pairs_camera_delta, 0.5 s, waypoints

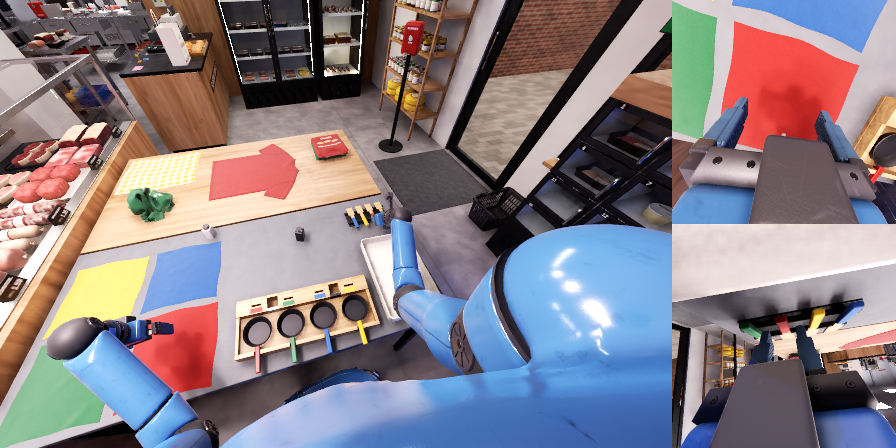R 190 -27 1021, -19 -2 98, -96 21 -18, 33. L -537 323 645, -10 44 89, 93 -28 24, 94. Base. Camera 820, 0 -64 -77

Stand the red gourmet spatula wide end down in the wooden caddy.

R: position x=-4 y=+7 z=+29 rotation rx=-0.1 ry=+0.3 rz=+0.3 grip=-3 | L: position x=+1 y=+0 z=+0 rotation rx=-0.6 ry=+0.4 rz=-0.3 | base forward=+0 left=+0 turn_left=+0.0
